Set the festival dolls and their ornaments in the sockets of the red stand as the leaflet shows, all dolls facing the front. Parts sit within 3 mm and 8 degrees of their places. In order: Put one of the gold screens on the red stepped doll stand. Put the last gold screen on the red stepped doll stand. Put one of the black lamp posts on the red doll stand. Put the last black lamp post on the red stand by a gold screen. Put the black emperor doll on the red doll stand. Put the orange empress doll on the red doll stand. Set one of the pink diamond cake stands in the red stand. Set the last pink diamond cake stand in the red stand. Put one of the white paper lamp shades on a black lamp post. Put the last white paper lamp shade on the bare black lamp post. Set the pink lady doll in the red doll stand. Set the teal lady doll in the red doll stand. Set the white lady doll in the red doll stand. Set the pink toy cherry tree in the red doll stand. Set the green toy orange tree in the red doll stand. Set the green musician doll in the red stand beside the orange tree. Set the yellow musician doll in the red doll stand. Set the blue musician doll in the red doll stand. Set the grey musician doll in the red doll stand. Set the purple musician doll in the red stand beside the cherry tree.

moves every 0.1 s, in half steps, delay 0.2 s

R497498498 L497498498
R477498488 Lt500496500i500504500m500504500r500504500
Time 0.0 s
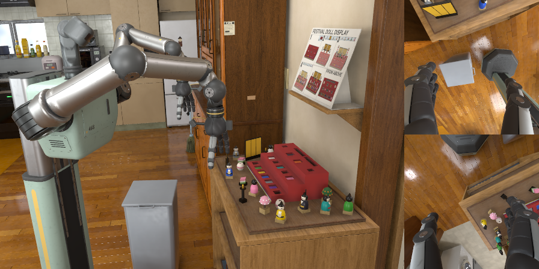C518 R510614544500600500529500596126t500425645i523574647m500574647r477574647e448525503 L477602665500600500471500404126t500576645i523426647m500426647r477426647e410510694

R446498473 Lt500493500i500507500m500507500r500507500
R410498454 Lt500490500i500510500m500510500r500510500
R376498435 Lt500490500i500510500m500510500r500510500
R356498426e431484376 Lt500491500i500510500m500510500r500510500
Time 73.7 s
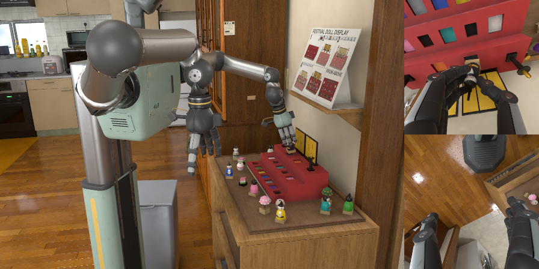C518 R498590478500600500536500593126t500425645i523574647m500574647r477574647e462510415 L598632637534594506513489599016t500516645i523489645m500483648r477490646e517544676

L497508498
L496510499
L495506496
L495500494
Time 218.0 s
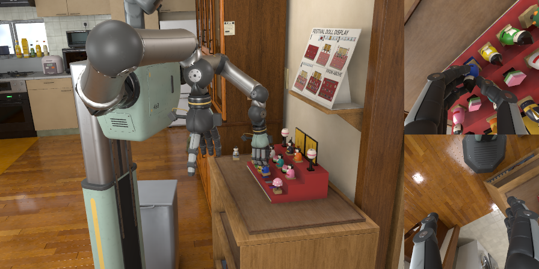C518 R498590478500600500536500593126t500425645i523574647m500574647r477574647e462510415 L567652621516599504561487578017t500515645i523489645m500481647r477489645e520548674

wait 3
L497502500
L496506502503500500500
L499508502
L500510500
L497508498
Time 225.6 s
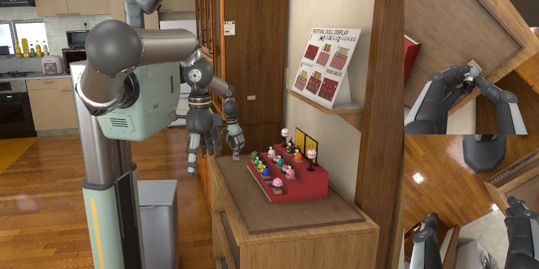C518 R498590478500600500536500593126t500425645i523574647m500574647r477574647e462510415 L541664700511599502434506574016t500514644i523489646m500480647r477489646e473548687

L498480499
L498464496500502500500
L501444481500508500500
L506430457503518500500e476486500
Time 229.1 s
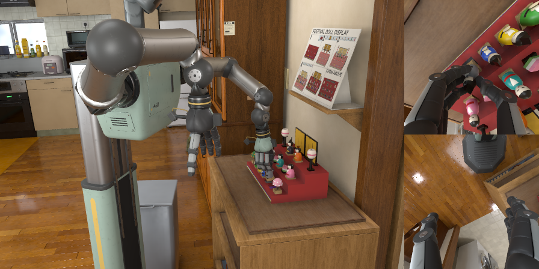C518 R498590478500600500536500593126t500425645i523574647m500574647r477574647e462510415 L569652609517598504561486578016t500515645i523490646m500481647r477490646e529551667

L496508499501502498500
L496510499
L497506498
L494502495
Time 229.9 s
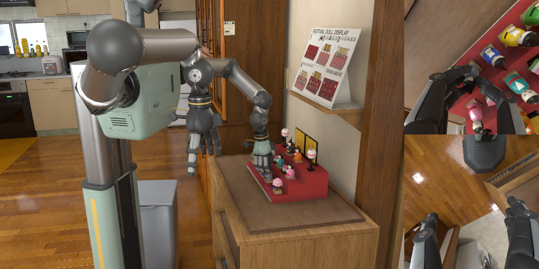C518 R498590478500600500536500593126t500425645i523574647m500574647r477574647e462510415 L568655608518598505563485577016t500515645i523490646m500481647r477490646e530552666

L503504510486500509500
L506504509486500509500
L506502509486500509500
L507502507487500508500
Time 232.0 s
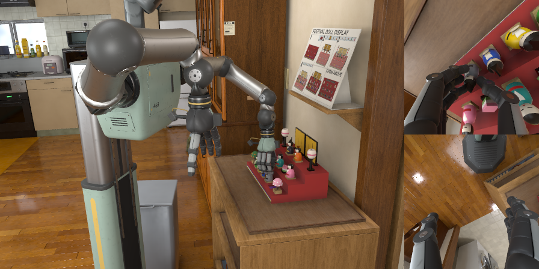C518 R499590478500600500536500593126t500425645i523574647m500574647r477574647e462510415 L570656611504599486563508577024t500519645i523485646m500477647r477485646e524550671

L470430525502484501500i500498500m500502499r500498500
L464434550503472500500t500502500i500497500m500501500r500497500
L477450577504460501500t500504500i500496500m500499500r500496500
L494466597506452499500m500498500r500496500e437490526
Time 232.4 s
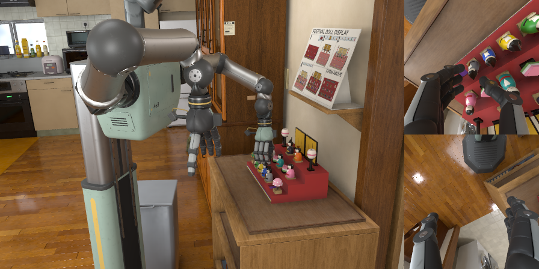C518 R499590478500600500536500593126t500425645i523574647m500574647r477574647e462510415 L566643613505599487559507581031t500524645i523478647m500475646r477478646e518546675

L509482603504448498500e445496525
L518490604504446498500i500499500e455496517
L525496605505448496500e469494512
L527504606504450495500e477500508
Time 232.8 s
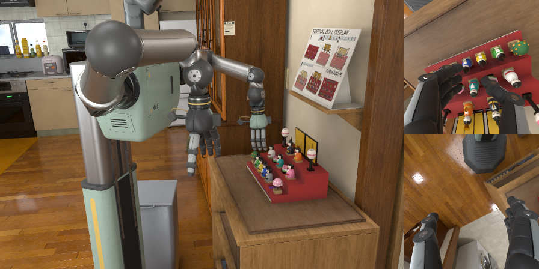C518 R498590478500600500536500593126t500425645i523574647m500574647r477574647e462510415 L565635633510599493528505596035t500527645i523474647m500474646r477474646e503543682

L531508604502452494500
L535510602503452492500
L539512603503450492500
L542514599501452491500
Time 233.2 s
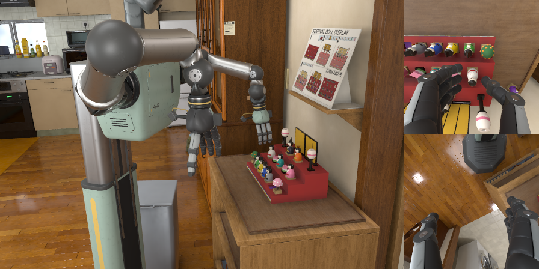C518 R498590478500600500536500593126t500425645i523574647m500574647r477574647e462510415 L572636657514599499489503599036t500528645i523474647m500474646r477474646e497542684

L545516599501454491500
L549518600501454491500
L552522595500456490500
L556524593500458490500
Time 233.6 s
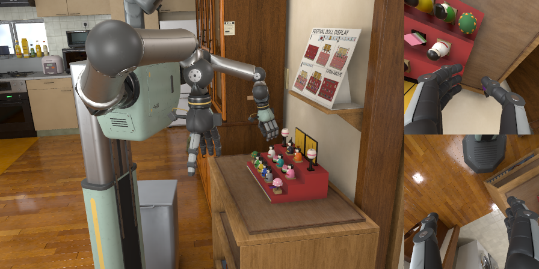C518 R498590478500600500536500593126t500425645i523574647m500574647r477574647e462510415 L581640680519598506454504589036t500528645i523474647m500474646r477474646e499542683

L561526586500462490500
L565526577500466490500
L561526559501476491500
L553522539502484494500
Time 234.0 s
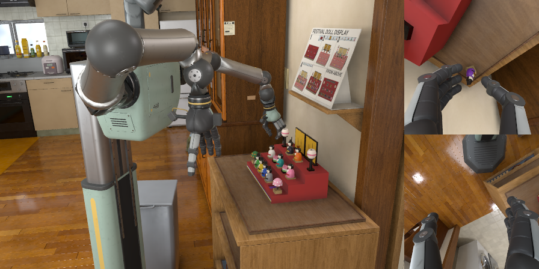C518 R498590478500600500536500593126t500425645i523574647m500574647r477574647e462510415 L595645701522597511428509569036t500528645i523474647m500474646r477474646e511546679

L536516519
L519512504501498498500
L507506500
hold
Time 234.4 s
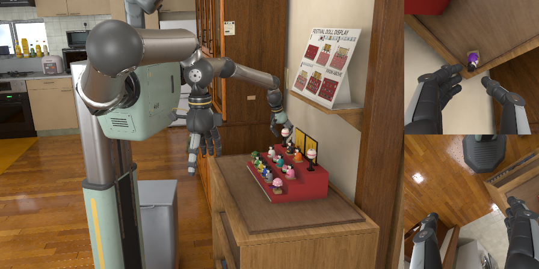C518 R499590478500600500536500593126t500425645i523574647m500574647r477574647e462510415 L606651710524596514420512559036t500528645i523474647m500474646r477474646e526552669

hold
hold
hold
L495510496e501498496
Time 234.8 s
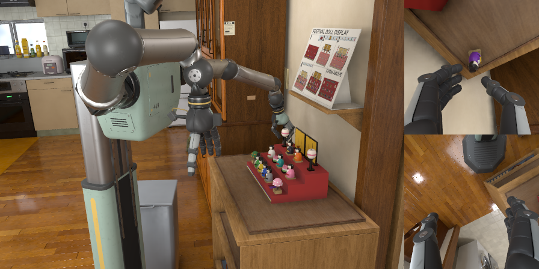C518 R498590478500600500536500593126t500425645i523574647m500574647r477574647e462510415 L608652711525596514420512558036t500528645i523474647m500474646r477474646e528554667

L492522494e504504495
L494532495
L495540496t500499500i500502500m500501500r500501500
L497536498500502497500t500495500i500505500m500505500r500505500
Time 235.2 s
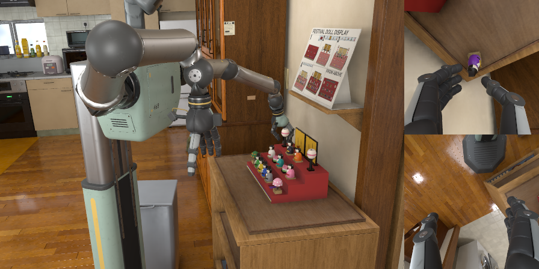C518 R498590478500600500536500593126t500425645i523574647m500574647r477574647e462510415 L607656710525596514420512558036t500528645i523474647m500474646r477474646e528554667

L497526498i500505500
L496514499t500495500i500505500m500505500r500505500
Lt500495500i500505500m500505500r500505500
L498498499t500495500i500505500m500505500r500505500
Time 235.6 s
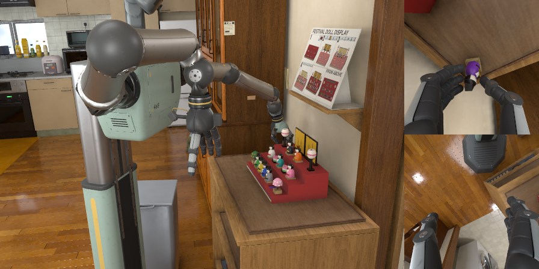C518 R499590478500600500536500593126t500425645i523574647m500574647r477574647e462510415 L607664710526596514420513559029t500524645i523478647m500478646r477478646e530558665

Lt500495500i500505500m500505500r500505500
Lt500495500i500505500m500505500r500505500
Lt500498500i500505500m500501500r500505500
Lt500501500i500505500r500505500
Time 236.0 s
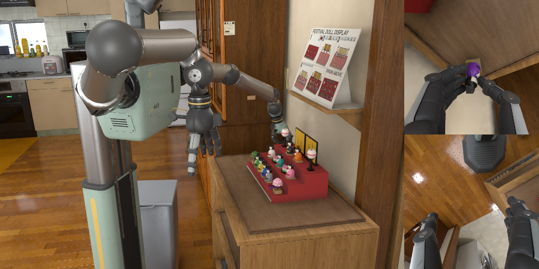C518 R498590478500600500536500593126t500425645i523574647m500574647r477574647e462510415 L607664710526596514420513559019t500519645i523484647m500482647r477483646e530559665

Li500504500r500505500
Lt500496499i500501499m500503499r500500499
Lt500492498i500501499m500505499r500500499
Li500501499r500500499
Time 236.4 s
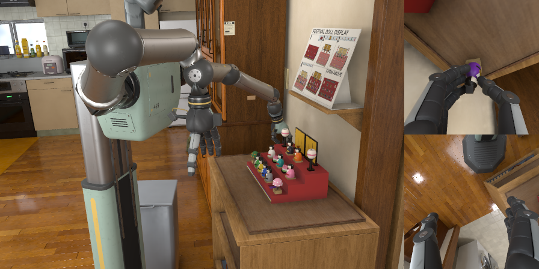C518 R498590478500600500536500593126t500425645i523574647m500574647r477574647e462510415 L607664710526596514420513559019t500519645i523490647m500482647r477489646e530559665

Lm500506499
Lm500507498r500501500
Lm500508497
L496494499i500501500
L494482498
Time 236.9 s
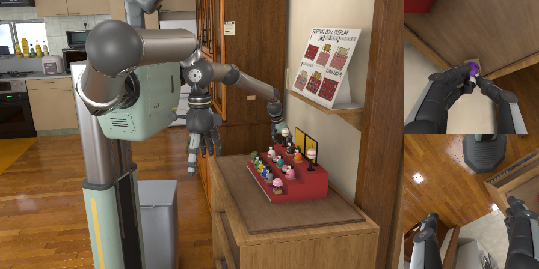C518 R498590478500600500536500593126t500425645i523574647m500574647r477574647e462510415 L607664710526596514420513559017t500516645i523490646m500482647r477489645e530559665

L487470498500498500500
L456466493499496502500
L420468484
L394472473499496502500
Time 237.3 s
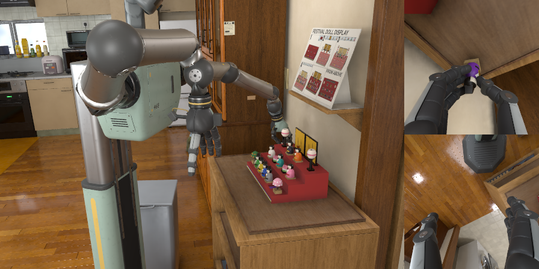C518 R499590478500600500536500593126t500425645i523574647m500574647r477574647e462510415 L607662710526596514420513559016t500516645i523491646m500482647r477489646e528556667

L385476461496494502500
L384482446495494504500
L385484434495492504500e403468531
L391486421495492504500
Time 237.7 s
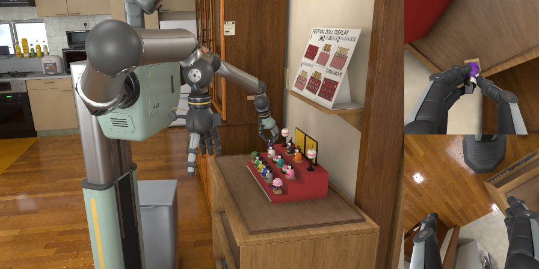C518 R498590478500600500536500593126t500425645i523574647m500574647r477574647e462510415 L585655705524596514418512556016t500516645i523491646m500482647r477489646e506545681

L398486412495492504500
L410486403494490505500
L420486393494490505500
L436486384495490506500e484496501
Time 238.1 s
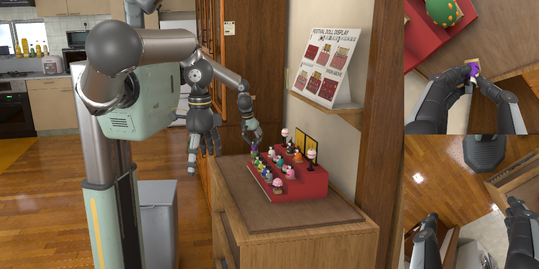C518 R498590478500600500536500593126t500425645i523574647m500574647r477574647e462510415 L562652689521597513414512550016t500516645i523491646m500482647r477490646e486538686

L447486378495490506500e507508500
L464486375495490506500e531516498
L477486372495488506500
L492486371495488506500
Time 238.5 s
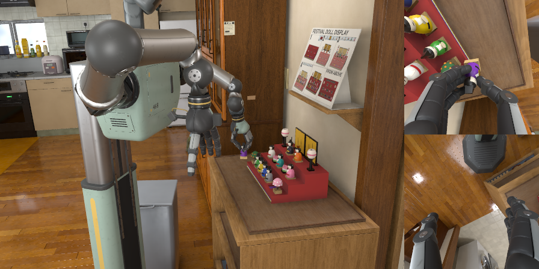C518 R498590478500600500536500593126t500425645i523574647m500574647r477574647e462510415 L547649664516598511410510543016t500516645i523491646m500482647r477490646e482536686

L505486370495488506500
L521486372496486505500
L535484373496486505500
L551484379495486506500
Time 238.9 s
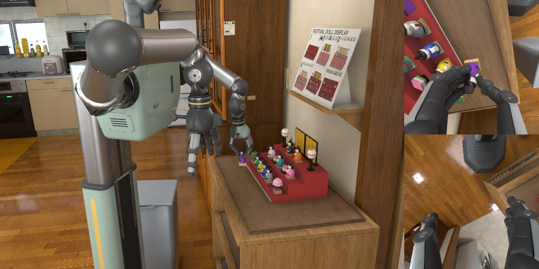C518 R498590478500600500536500593126t500425645i523574647m500574647r477574647e462510415 L544647636511599509406507534016t500516645i523491646m500482647r477490646e500542683

L564486388497486508500
L576492405498486506500e607510417
L584502425496486505500e589488418
L574518455498488503500e559492439
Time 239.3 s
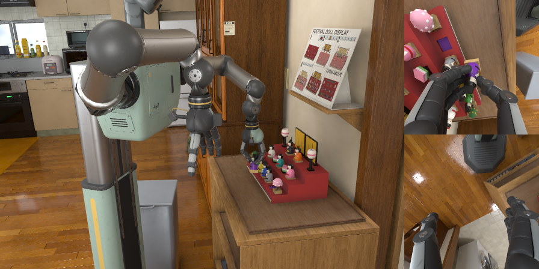C518 R499590478500600500536500593126t500425645i523574647m500574647r477574647e462510415 L555644609506600507403504524016t500516645i523491646m500482647r477490646e528550668

L555536483498492503500e535508459
L527538497e516514477
L509528501e506510492
L499514502
